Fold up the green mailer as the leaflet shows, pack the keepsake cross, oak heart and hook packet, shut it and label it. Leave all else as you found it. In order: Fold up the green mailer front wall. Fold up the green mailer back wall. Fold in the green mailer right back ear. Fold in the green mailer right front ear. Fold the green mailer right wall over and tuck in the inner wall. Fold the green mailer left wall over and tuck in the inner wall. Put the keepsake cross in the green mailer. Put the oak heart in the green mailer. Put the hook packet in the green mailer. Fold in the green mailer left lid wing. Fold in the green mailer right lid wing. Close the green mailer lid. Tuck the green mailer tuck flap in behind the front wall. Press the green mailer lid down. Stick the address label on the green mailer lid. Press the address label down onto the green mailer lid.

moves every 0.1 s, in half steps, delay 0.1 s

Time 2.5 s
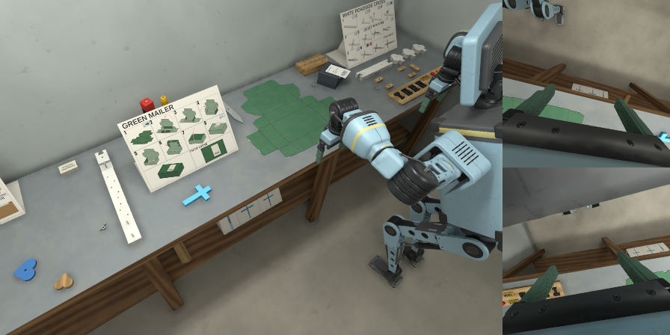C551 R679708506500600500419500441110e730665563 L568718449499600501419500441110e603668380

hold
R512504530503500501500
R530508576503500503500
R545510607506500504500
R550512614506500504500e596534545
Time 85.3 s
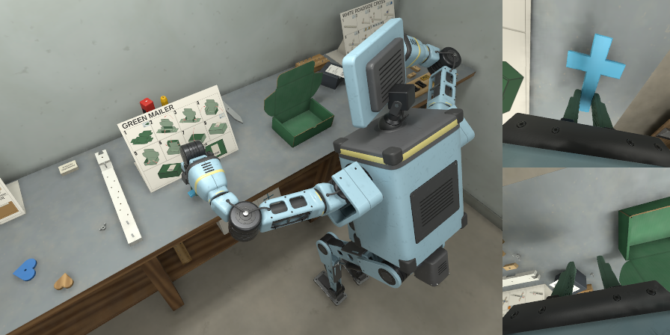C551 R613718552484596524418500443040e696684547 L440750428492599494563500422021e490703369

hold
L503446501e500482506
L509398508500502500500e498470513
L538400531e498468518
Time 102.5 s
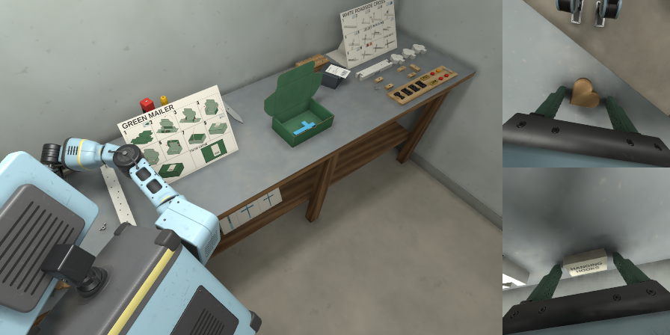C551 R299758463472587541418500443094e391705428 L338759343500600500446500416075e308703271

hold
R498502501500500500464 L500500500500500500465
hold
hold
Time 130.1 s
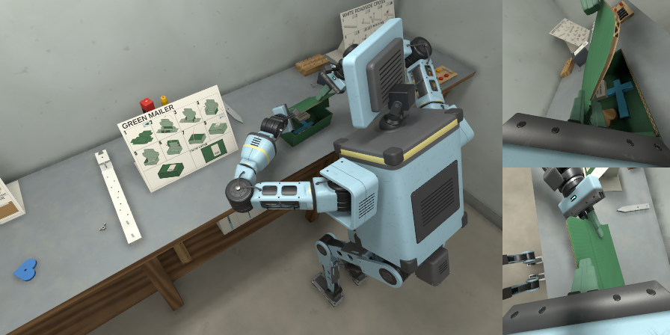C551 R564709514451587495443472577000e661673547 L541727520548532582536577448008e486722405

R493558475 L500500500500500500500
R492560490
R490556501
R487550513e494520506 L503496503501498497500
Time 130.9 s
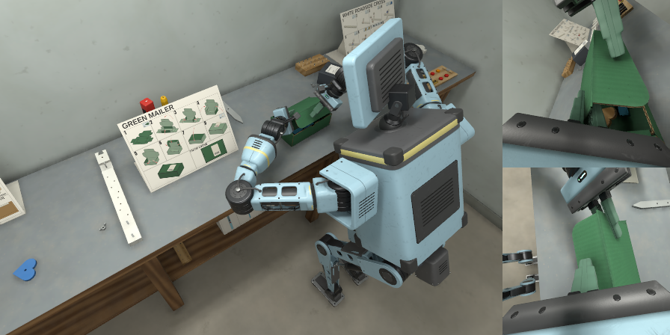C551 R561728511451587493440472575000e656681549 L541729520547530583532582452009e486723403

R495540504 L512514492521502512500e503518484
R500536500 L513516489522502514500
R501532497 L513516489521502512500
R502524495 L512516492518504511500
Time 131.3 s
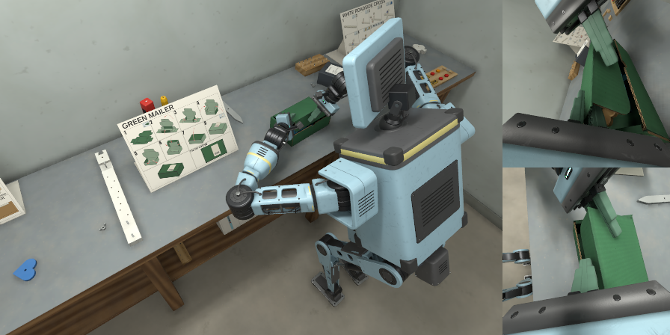C551 R560736512452587493440473575000e656685550 L542733518543523587523591465009e487726400

R504518494 L511514494516504509500
R501510497
L509502497503502501500
R497498503
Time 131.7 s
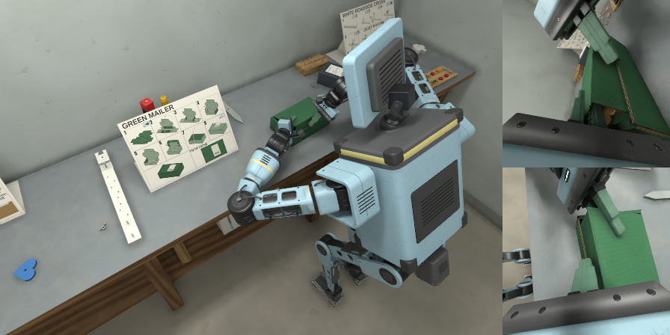C551 R562740510452587493440473575000e655686551 L543736518542517589516596475008e488731398

R497498503
hold
R499488504
R508458506
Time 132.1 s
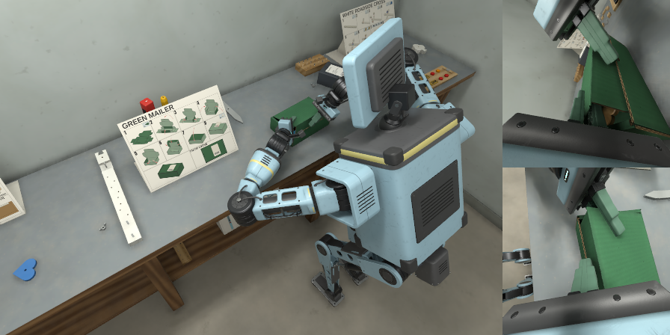C551 R562740510452587493440473575000e655686551 L543736517542516589515596475008e489732398

R517430511 L506502498
R520426514e532464493
R509444526
R486470551
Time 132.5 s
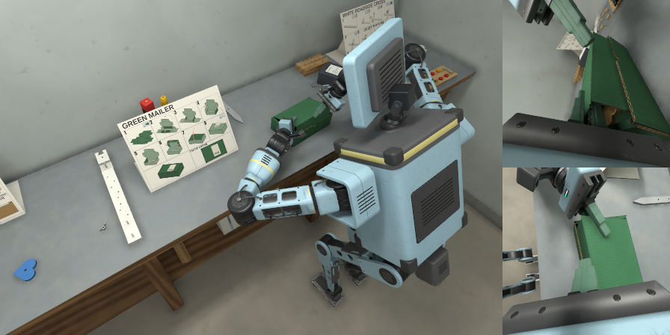C551 R565727512451587493440472575000e660681550 L544736517543516589515596475008e488731398

R473496564
R479522543
R491536518 L500502500499500498514
R496534506 L500504500
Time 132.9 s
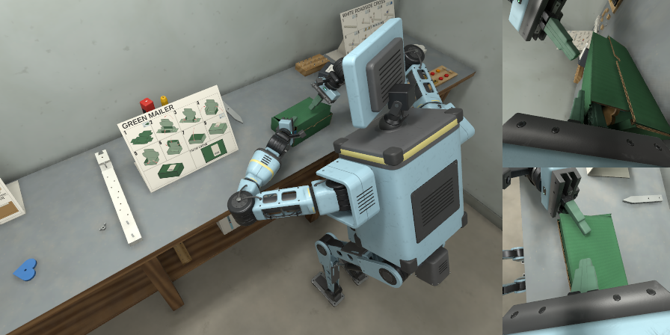C551 R561728522452587493440473575000e660683551 L544736517543516589515596475010e488732398

R497524503 L494502494497500503500
L473502476490500514500
R500502500 L450500458484500522500
R500502500 L436500448480500528500
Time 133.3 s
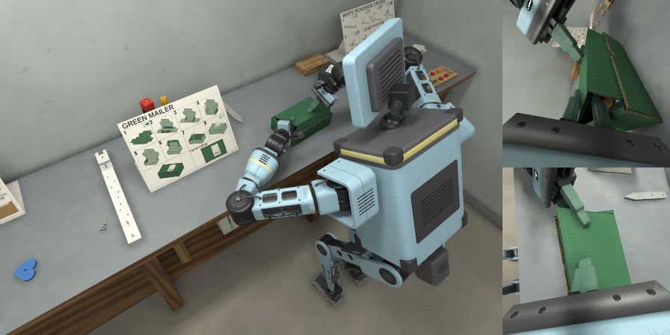C551 R560732523451587493440472575000e660686551 L540737514542524588509595470022e487727395

L431496447478500529500
L434490455476500529500e500448458
L449484469481502525500
L474488486488500515500
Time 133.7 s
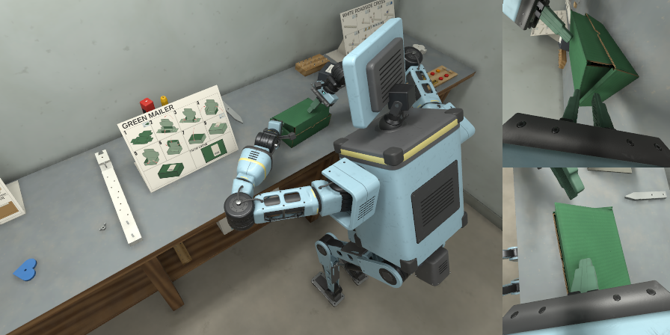C551 R560732523451587493440472575000e660686551 L526735503534545582490589455022e486713384

L492496496
hold
hold
hold
R500514500 L492496503488492496500
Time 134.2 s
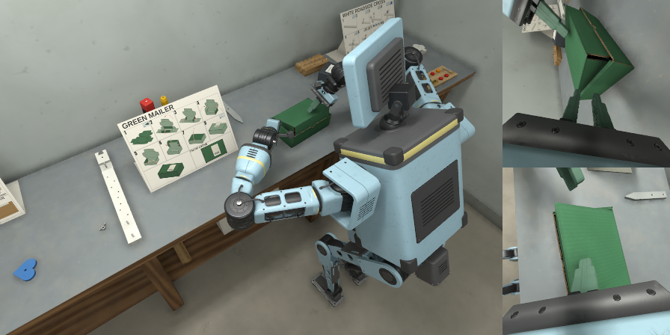C551 R560732523451587493440472575000e660686551 L524734502532550581487587452022e486711383

R500526500 L486490503475484489500
R499534503 L482486504470480487500
R499534503 L482486504470480487503
R499532503 L484486503470480487500
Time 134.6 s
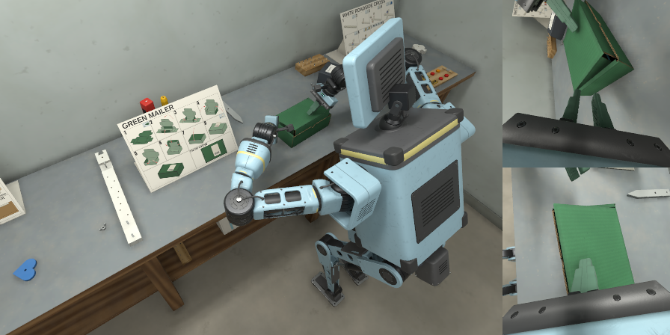C551 R560736523451587493440472575000e660688552 L522732502528559576497579439022e486709387

R499526503e498506501 L484486501470478487500
R500522500 L484486501470478487500e498474530
R500518500 L484486501470480487500
R500510500 L484486501472480486500
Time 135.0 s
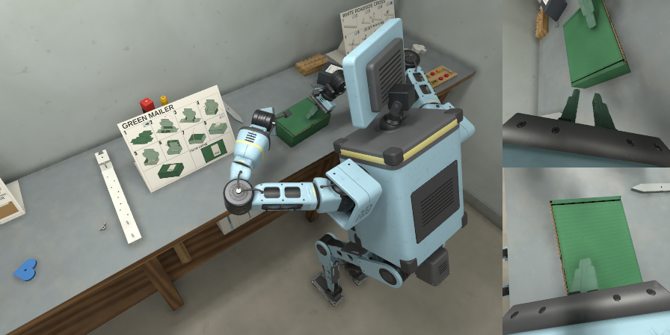C551 R560742523451587493440472575000e659690552 L518729502524572565516563424025e485705394

R500506500 L485488501473482488500
L492490501483488493500
hold
hold
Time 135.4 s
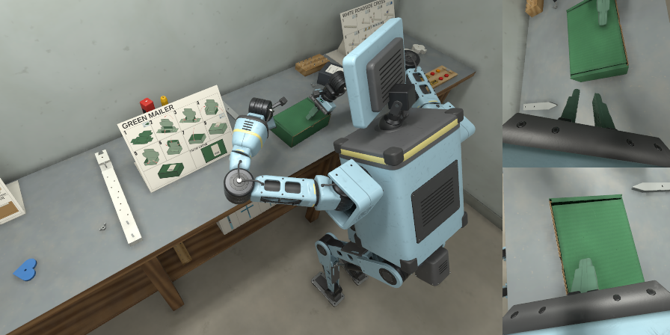C551 R560742523451587493440472575000e659690552 L515726502523581554531547417025e485701400

hold
R500472500
R504438501502500499510
R525418504510500503507 L500500500
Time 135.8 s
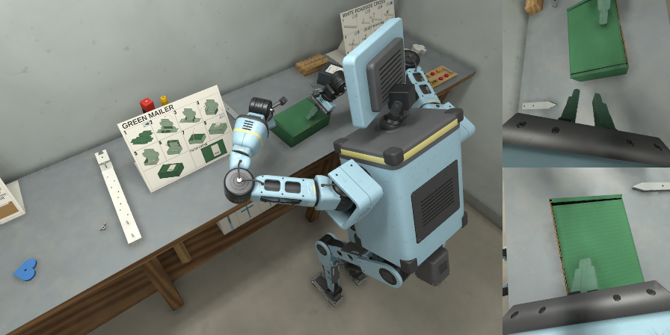C551 R560741523451587493440473575000e660689552 L515726502523581554531547417025e485701400

R549426513517498507500
R569452540522498509500e583480497
R580478568522498509506e604498496
R585490581522498509500
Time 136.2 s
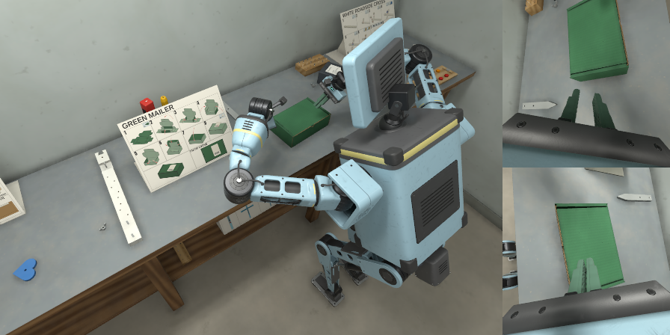C551 R569726527447585503441461571004e671683551 L515726502523581554531547417025e485701400

R584494583522498509504
R584494583522498509500
R584494583524500509503
R585494583524500509500e603528462
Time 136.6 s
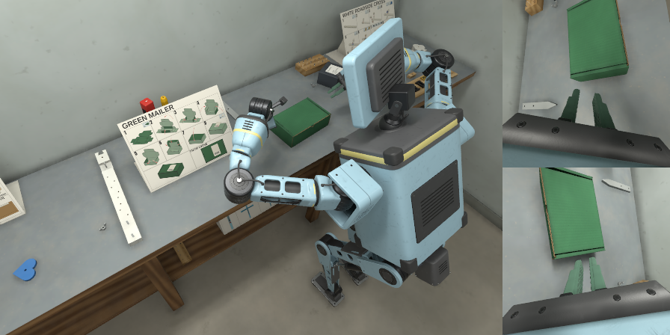C551 R587724545441579515444446562013e696689549 L515726502523581554531547417025e485701400

R585494583522498507503
R583492581522498507500
R584494583522500509503
R585494583522500509500
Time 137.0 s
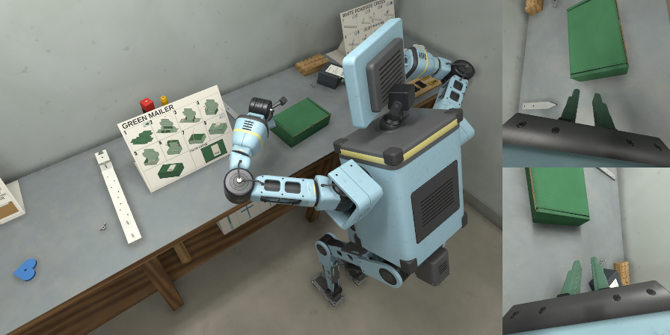C551 R605722564435571528447432551019e717696540 L515726502523581554531547417025e485701400

R587494582524498509504
R585492581524498509500
R585492581522498509503
R584494583522498509500
